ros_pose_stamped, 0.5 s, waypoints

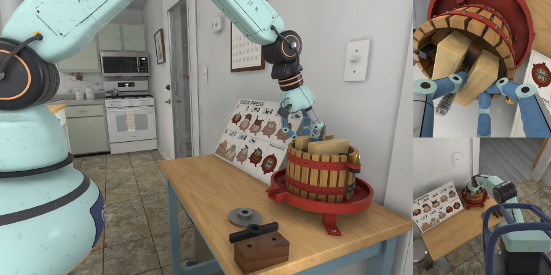R 651 -39 195, 37 -3 -93, 2 100 -2, 21, tips 0 -30 146, 9 9 142, -9 9 142. Base. Camera 149 -559 351, 35 91 -22, 93 -37 -2
pose: {position: {x: 0.6505, y: -0.0392, z: 0.1945}, orientation: {x: 0.009, y: 0.982, z: -0.013, w: 0.189}}
gripper: {position: 0.0214}
thumb: {thumb_x: 0.0000, thumb_y: -0.0305, thumb_z: 0.1462}
index: {index_x: 0.0087, index_y: 0.0094, index_z: 0.1418}
middle: {middle_x: -0.0086, middle_y: 0.0095, middle_z: 0.1421}
base: {forward: 0.0000, left: 0.0000, turn_left: 0.000}

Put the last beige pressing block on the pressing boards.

pose: {position: {x: 0.6505, y: -0.0387, z: 0.1892}, orientation: {x: 0.009, y: 0.982, z: -0.013, w: 0.190}}
gripper: {position: 0.0064}
thumb: {thumb_x: 0.0000, thumb_y: -0.0070, thumb_z: 0.1362}
index: {index_x: 0.0117, index_y: -0.0031, index_z: 0.1398}
middle: {middle_x: -0.0116, middle_y: -0.0040, middle_z: 0.1396}
base: {forward: -0.0001, left: 0.0000, turn_left: 0.000}
